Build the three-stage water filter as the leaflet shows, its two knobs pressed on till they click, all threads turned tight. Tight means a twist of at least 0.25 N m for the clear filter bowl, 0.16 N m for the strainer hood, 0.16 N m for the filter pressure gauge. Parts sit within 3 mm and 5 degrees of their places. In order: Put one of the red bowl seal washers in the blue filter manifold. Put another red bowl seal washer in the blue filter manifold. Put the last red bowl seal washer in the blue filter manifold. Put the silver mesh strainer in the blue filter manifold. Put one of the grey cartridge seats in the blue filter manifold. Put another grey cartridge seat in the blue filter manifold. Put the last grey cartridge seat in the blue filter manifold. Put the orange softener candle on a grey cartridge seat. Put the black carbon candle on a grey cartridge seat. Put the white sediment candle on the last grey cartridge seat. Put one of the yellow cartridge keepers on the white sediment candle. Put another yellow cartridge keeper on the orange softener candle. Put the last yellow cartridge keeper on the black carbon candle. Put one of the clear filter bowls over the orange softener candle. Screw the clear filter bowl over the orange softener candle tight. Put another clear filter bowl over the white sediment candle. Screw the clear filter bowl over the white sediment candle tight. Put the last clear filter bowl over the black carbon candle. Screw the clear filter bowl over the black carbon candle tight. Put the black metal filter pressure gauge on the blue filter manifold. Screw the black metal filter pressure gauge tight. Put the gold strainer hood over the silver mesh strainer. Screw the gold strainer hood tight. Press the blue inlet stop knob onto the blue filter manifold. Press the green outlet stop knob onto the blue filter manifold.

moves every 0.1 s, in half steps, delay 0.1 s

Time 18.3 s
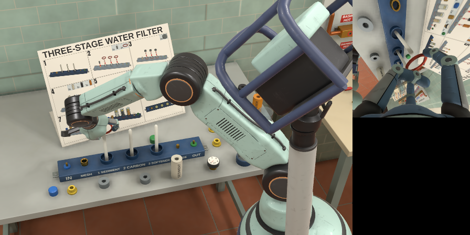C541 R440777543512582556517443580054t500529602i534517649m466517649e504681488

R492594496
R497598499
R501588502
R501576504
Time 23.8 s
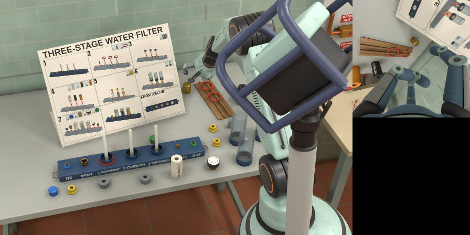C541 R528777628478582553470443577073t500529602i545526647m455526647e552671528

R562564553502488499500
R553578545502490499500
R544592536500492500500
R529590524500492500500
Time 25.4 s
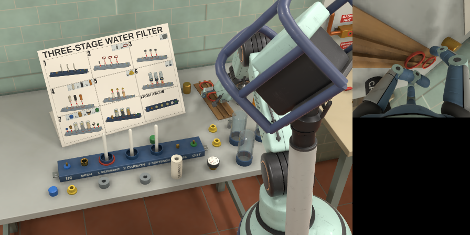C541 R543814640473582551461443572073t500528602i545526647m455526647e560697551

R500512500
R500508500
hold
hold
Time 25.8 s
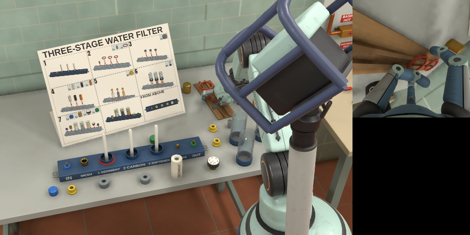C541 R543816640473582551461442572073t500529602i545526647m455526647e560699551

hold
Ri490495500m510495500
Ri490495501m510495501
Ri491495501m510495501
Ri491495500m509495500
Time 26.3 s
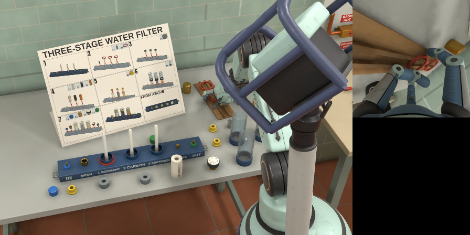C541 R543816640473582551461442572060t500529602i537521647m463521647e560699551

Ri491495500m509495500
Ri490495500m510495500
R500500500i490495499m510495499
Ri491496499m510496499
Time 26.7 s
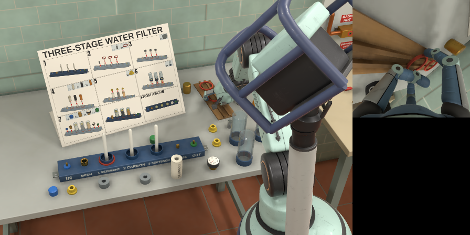C541 R543816640473582551461442572055t500529602i535518648m466518648e560698551

Ri491497499m510497499
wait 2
R492490488499494498500
R483476474499488498500
R468460456500480500500
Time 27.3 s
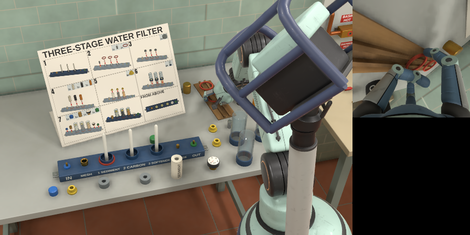C541 R541813637471582550458443570054t500529602i535517649m466517649e559695549

R457454436499470503500
R450450428498458501500
R449452424498450501500
R449452424498446501500
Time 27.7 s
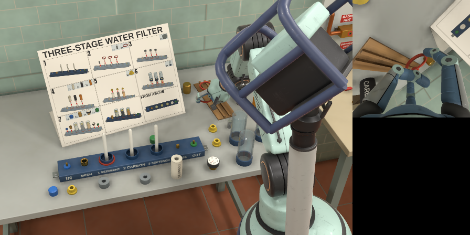C541 R530803622458582539440443555054t500529602i535517649m466517649e557684542

R449452424498446501500
R447452425498446501500
R447452425498444501500
R447452425498444501500
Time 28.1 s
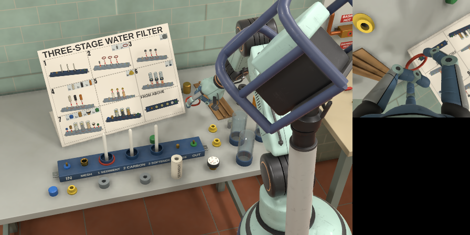C541 R518792606446582519422443527054t500529602i535517649m466517649e555676535

R447450425499444503500
R445452426498444501500
R445452426498444501500
R445454424498446501500
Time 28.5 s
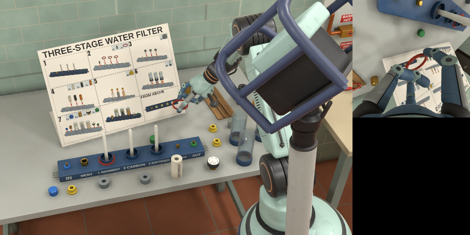C541 R506782589443582496418443493054t500529602i535517649m466517649e552671528

R445458424498446501500
R444466422498446501500
R445478424498448501500
R454496438498456501500
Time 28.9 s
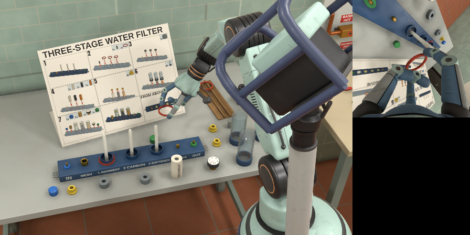C541 R494774571449582474427443463054t500528602i535517649m466517649e546669522

R465512453498466501500
R481534475499478503500
R495554491501486502500
R499578498
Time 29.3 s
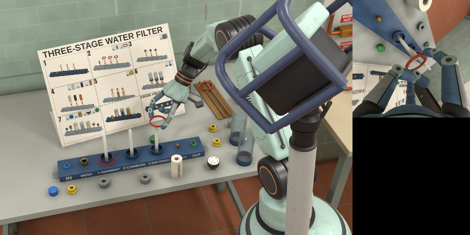C541 R489781564455582465436443449054t500529602i535517649m466517649e541673525

R499592498
R499592498
R499582498
R497560497
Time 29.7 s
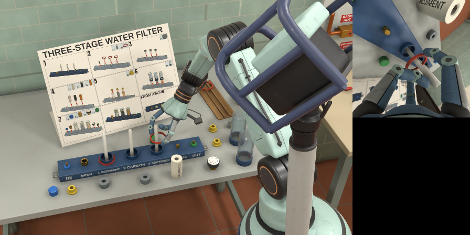C541 R488801564455582464436442449054t500528602i535517649m466517649e537683533

R496536495
R497516497
R499506498
hold
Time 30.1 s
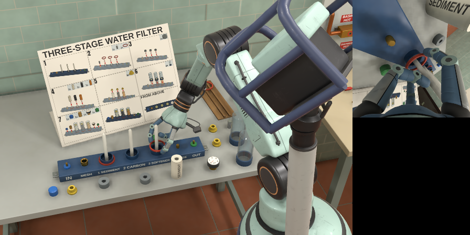C541 R488806563455582464436443449054t500529602i535517649m466517649e535686535

hold
R498508501
R496516499
R497518499
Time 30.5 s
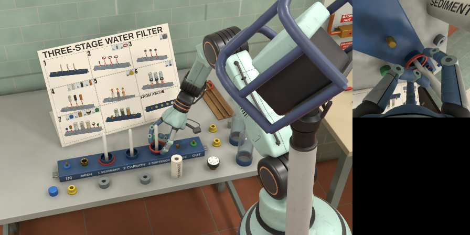C541 R487808563455582464436443449054t500529602i535517649m466517649e535688535

R498516501
R500510500
hold
hold
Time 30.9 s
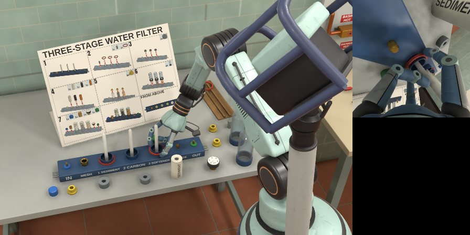C541 R487810563455582465436443449054t500529602i535517649m466517649e534689536

R500500500499500498500i510506500m490506500
Ri513508500m487508500
Ri514508500m486508500
Ri510506499m490507499
Ri502502498m497503498
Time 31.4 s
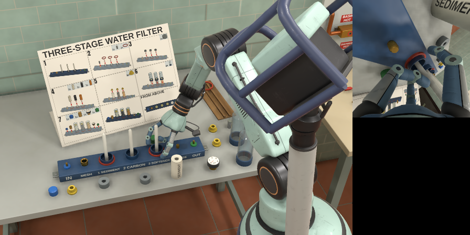C541 R487810563455582464435443449073t500529602i547524649m454524649e534689536

Ri498501498m501501498
hold
Ri498500499
hold
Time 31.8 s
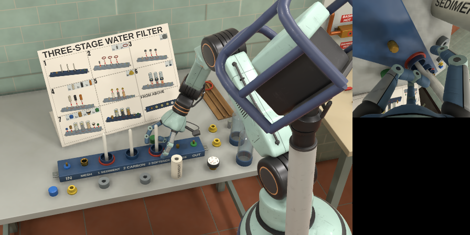C541 R487810563455582464435443449073t500529602i546526647m454525647e534689536

hold
R506486511500504500500
R515472525500510500500i500501500
R529466547500518500500
R543466570500524500500
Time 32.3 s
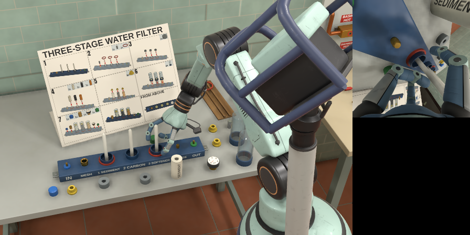C541 R489806567454582467433443453073t500529602i545526647m454525647e538686536

R548470587500534500500
R550474591500540500500
R548476593500544500500
R548478593500546500500
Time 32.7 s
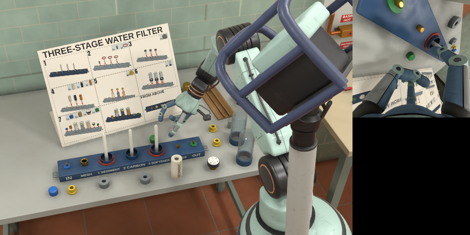C541 R500799586446582480423443472073t500529602i545526647m454525647e547685540

R548484593502546499500
R546488594502546499500
R545496595502546499500
R545504597502546499500
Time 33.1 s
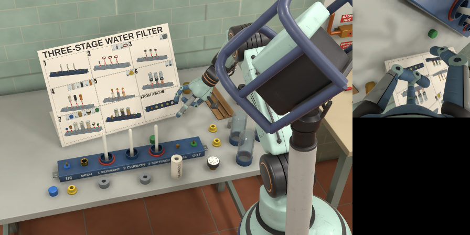C541 R511796607443582500418443500073t500529602i545526647m454526647e554687543

R545512597500544500500
R543516597502544499500
R541524596502546499500
R540528594502546499500
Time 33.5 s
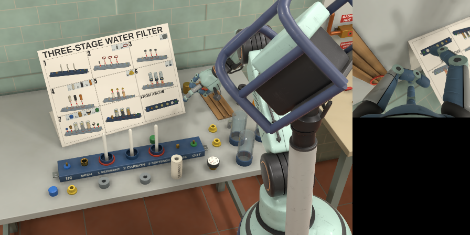C541 R522799629446582518423443528073t500529602i545526647m454526647e559695549

R540530594502546499500
R542532593502544499500
R537532585502538499500
R529528573502530499500
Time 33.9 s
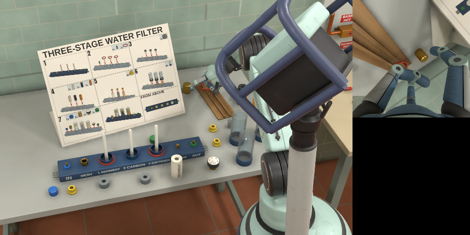C541 R532805649455582535436443552073t500528602i545526647m454526647e562707555

R520524554502522499500
R513518533502512499500
R506510517502506499500
hold
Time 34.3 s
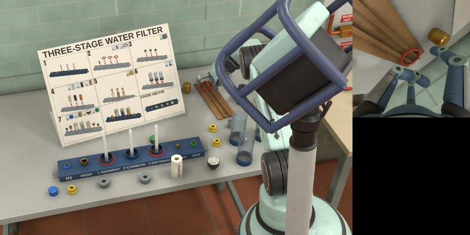C541 R537810660460582541444443560073t500529602i545526647m454526647e563715558

hold
hold
hold
hold
R503508495
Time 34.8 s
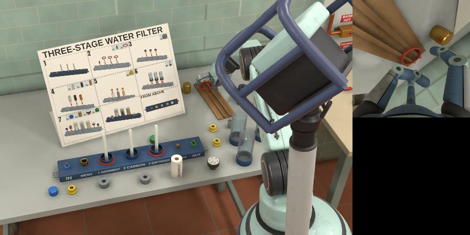C541 R536810660461582542444443560073t500529602i545526647m454526647e563715558

R505516490
R504522492
R501522497
R499520498
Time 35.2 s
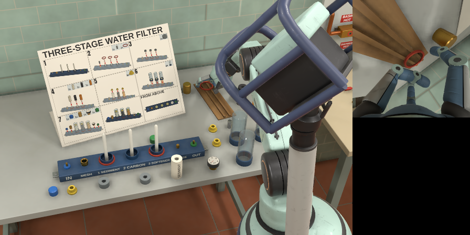C541 R537813659461582542444443560073t500529602i545526647m454526647e563716559

R500514500
R500508500
hold
hold
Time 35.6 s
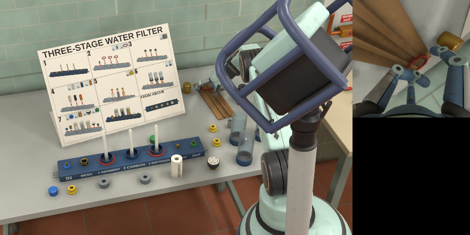C541 R537816659461582542444443560073t500529602i545526647m454526647e563718559

hold
Ri492495500m508496499
Ri490494501m511495501
Rm510495501
Ri491495501m509495501
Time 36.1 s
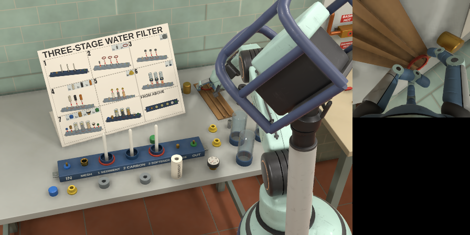C541 R537816659461582542444443560060t500529602i537522647m463521648e563718559

Ri491495500m510494500
Ri490494499m510494499
Ri490495499m510495499
Ri490497499m510497499
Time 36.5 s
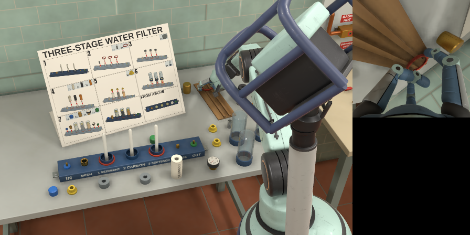C541 R537816659461582542444443560055t500529602i535518648m466517648e563717559

hold
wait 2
R499482498500496500500
R499458496500492500500
R495428491500488500500
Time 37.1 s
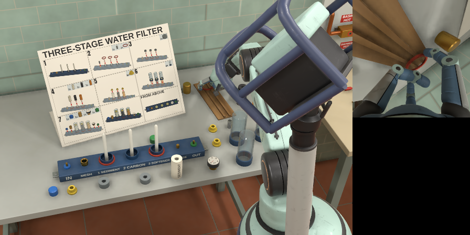C541 R537811658459582541442442558055t500529602i535518649m466517649e564715558

R488406483500482500500
R479400469500474500500
R470408455497468499500
R462420443497462499500
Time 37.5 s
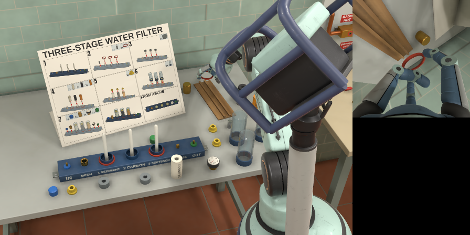C541 R532791651453582533432443547052t500529602i533517648m467516649e563700553

R454432431500458500500
R449446422500454500500
R444456415498454501500
R442464414498454501500
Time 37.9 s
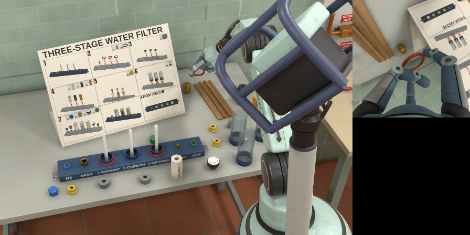C541 R521778635445582516421443522052t500529602i533517648m467516649e560689546

R442466414498454501500
R439470413498454501500
R438474411498454501500
R438478409498454501500
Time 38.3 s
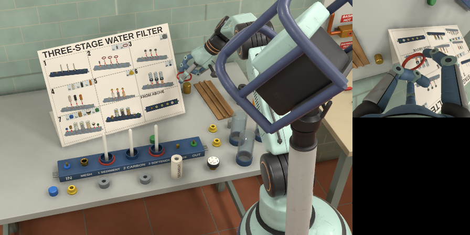C541 R507772616443582497418443495052t500529602i533517648m467516649e554682539

R438480409498454501500
R436484410498454501500
R437488412498454501500
R434492410498456501500
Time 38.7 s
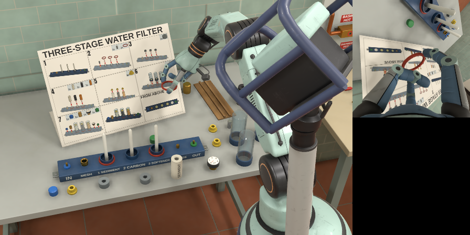C541 R493768596447582478424443468052t500528602i533517648m467516649e547678534

R435498412498456501500
R433500413498456501500
R433502415500456500500
R433506415500456500500
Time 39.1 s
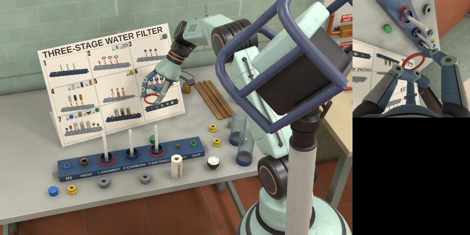C541 R478768576458582462439443445052t500529602i533517648m467516649e538678529

R435510420498458501500
R442520435498464501500
R456530451500470500500
R474548473500476500500
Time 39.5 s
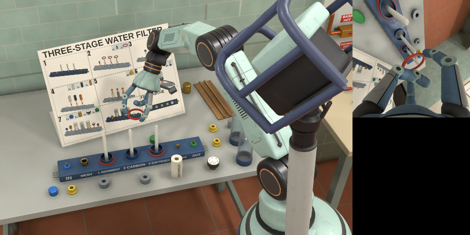C541 R466772562470582452457443430052t500528602i533517648m467516649e528683526

R490568491498484501500
R497590499498490501500
R500602500
R499600498
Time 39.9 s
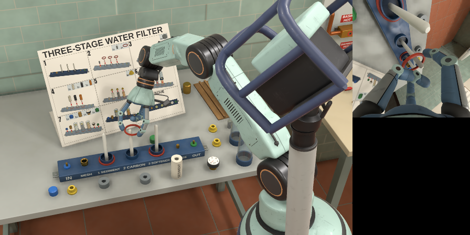C541 R465790560475582448463442427052t500529602i533517648m467516649e523694531

R501588496
R501564496
R499540496
R499520496
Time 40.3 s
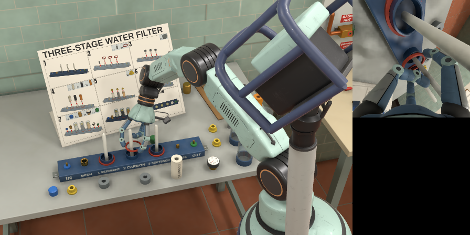C541 R464805559474582448463442427052t500529602i533517648m467516649e520702534

hold
hold
hold
R496502495
R494504487
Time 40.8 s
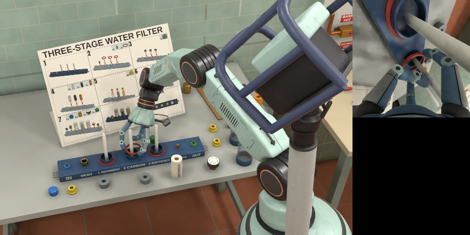C541 R464806559474582449463442427052t500529602i533517648m467516649e520702534

R496508487
R496512489
R497514491502498499500
R497516492t500499505
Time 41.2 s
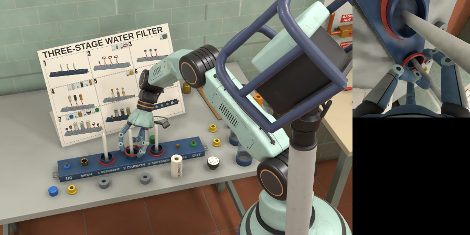C541 R463808558474581448463442428053t500529597i533517648m467516649e519702534

R497514492t500497511
Rt500496517
Rt500495518
R497508492
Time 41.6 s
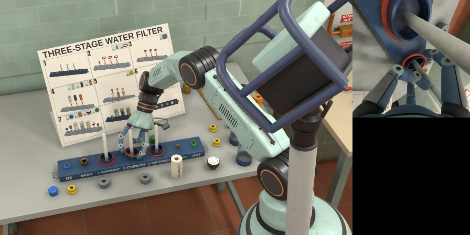C541 R464809558474581448464441428053t500528600i533518648m467518649e519703535

Rt500500501i510505500m490505500
Rt500501498i513507501m487507501
Rt500502496i514507501m486507501
Rt500503499i511506499m489506499
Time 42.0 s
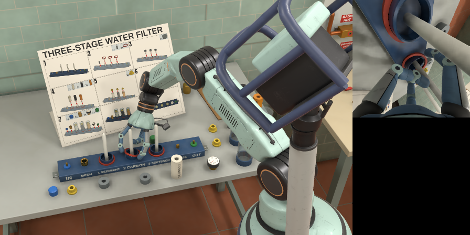C541 R464810557474581448464441428065t500527599i541523649m459523650e519704535

Rt500504504i503502499m497501499
Rt500504507i499500499m502499499
Rt500502508i497499500
Rt500500507
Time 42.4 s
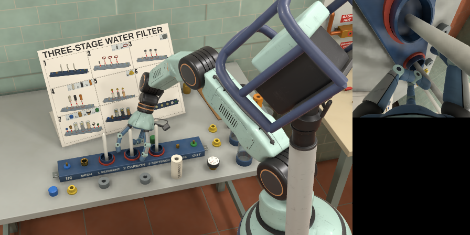C541 R464810558474581448464441428074t500530600i546526648m454525649e519704535

Rt500497507i498499500
Rt500495508
Rt500494509
Rt500495512
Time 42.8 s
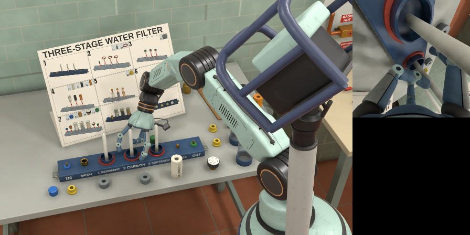C541 R464809558474581447464441428071t500528600i544525648m455524649e519704535

Rt500496514
R496502495t500499510
R493490504t500501506
R489474518505500496500t500503501
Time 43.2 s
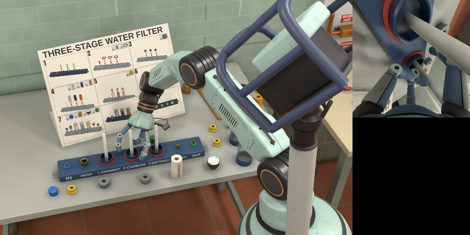C541 R464809558474581448464441428069t500526605i544525648m455524649e519703535

R484454546507498496500t500505496
R484442571509498497500t500504494
R496440582509498497500t500501497i501500499m500501499
R510442581511496494500t500499498
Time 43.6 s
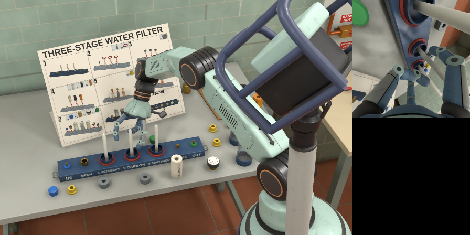C541 R461798569476584452463446424072t500530603i544525648m455524649e520705537

R532448578513496494500t500498499i501501499
R552452573513496496500t500498499i501501499m499501499
R568456566513496496500m499501499
R580464557513496494500
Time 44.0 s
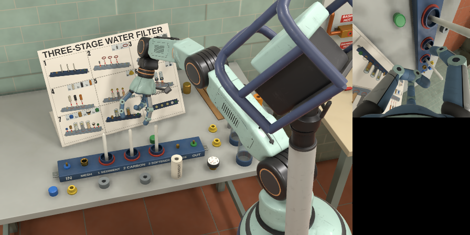C541 R470787586481589459463455419072t500528601i545526647m455525647e526705541

R591470550513496494500t500500501
R595474544515496493500
R599478536515494493500
R601482529513494496500
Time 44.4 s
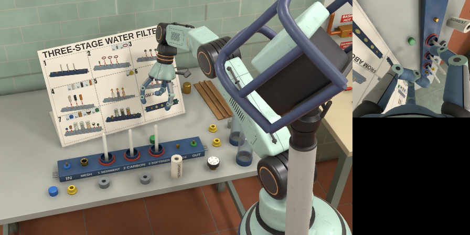C541 R491781597487594468464465414072t500528602i546526647m455526647e535695541

R605484524513496496500
R607488517515496493500
R608492512515496493500
R606494509515496493500
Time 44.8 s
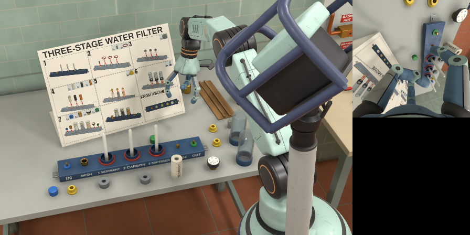C541 R514778601491597478466476409072t500528602i546526647m455526647e545683537

R609496504513496494500
R606500500513494494500
R596510497515494495500
R583524495515496495500
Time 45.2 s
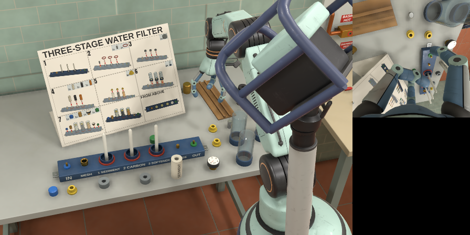C541 R538778602495599487468486406072t500528602i546526647m455526647e554675532

R568548496513498494500
R550570498511496494500
R531582498509496497500
R516580499508498497500
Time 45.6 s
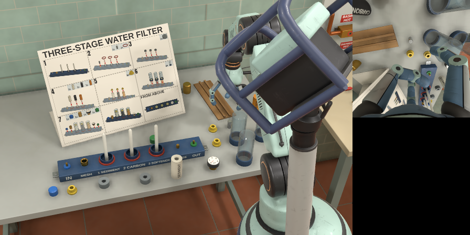C541 R552790601499600496471496404072t500528602i546526647m455526647e557675534

R508564497506500498500
R502542499504500499500
R500518500
hold
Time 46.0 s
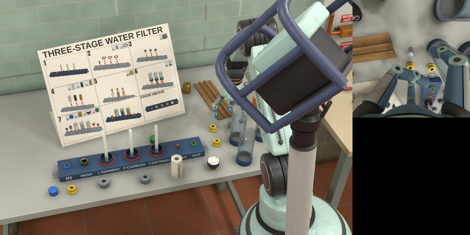C541 R553802601500600500471500404072t500528602i546526647m455526647e557679538

hold
hold
Rt500489519i495497500m505498500
Rt500451544i490494500m510494500
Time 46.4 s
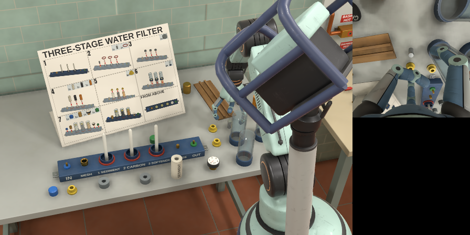C541 R553802601500600500471500404071t500526605i545526647m455526647e557679538

Rt500451541i490494500m510494500
Ri489494500m510494500
Ri489494500m511494500
Ri489494500m511494500
